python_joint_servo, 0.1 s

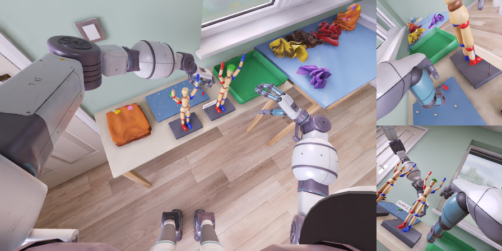R joints 9 20 21 88 116 -70 -89, 590 -353 894, 56 66 -50, 33 38 87, 119, tips 21 -14 152, 30 130 154, 6 130 154. L joints 85 15 -110 62 107 -27 -32, 768 -86 781, 1 0 -100, -40 92 -1, 14, tips 24 -34 133, 26 -82 135, 8 -54 92. Torso joints 549. Base. Camera 119 0 1509, 47 0 -88, 1 -100 0
right.servo_j([0.156, 0.356, 0.369, 1.534, 2.029, -1.222, -1.554])
right.gripper.move(0.119)
right.move_thumb(0.021, -0.014, 0.152)
right.move_index(0.030, 0.130, 0.154)
right.move_middle(0.006, 0.130, 0.154)
left.servo_j([1.480, 0.269, -1.913, 1.088, 1.873, -0.468, -0.562])
left.gripper.move(0.014)
left.move_thumb(0.024, -0.034, 0.133)
left.move_index(0.026, -0.082, 0.135)
left.move_middle(0.008, -0.054, 0.092)
torso.move(0.549)
base.move(0.000, 0.000, 0.000)

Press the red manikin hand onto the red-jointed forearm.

right.servo_j([0.155, 0.356, 0.368, 1.531, 2.029, -1.223, -1.555])
right.move_middle(0.006, 0.130, 0.155)
left.servo_j([1.462, 0.256, -1.919, 1.063, 1.896, -0.459, -0.595])
left.gripper.move(0.010)
left.move_thumb(0.024, -0.036, 0.133)
left.move_index(0.026, -0.080, 0.135)
left.move_middle(0.008, -0.054, 0.093)
